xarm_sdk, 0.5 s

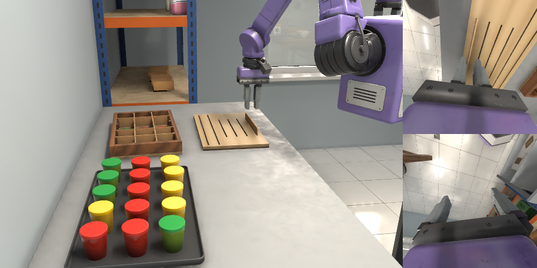R 383 -398 301, 0 0 -100, 0 100 0, 94. L 394 244 88, -1 1 -100, 43 90 1, 20. Base. Camera -525 1014 425, 79 -50 -35, -53 -85 -1
right.set_servo_cartesian([382.6, -398.3, 301.2, 180.0, 0.0, -180.0])
right.set_gripper_position(850)
left.set_servo_cartesian([393.8, 243.5, 87.7, 179.7, -0.5, 154.7])
left.set_gripper_position(179)
base.move(0.0, 0.0, 0.0)

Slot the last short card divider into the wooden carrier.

right.set_servo_cartesian([382.7, -398.0, 301.3, 180.0, 0.0, -179.9])
left.set_servo_cartesian([393.6, 242.2, 71.2, 179.9, -0.5, 154.2])
base.move(0.2, 0.0, 0.0)
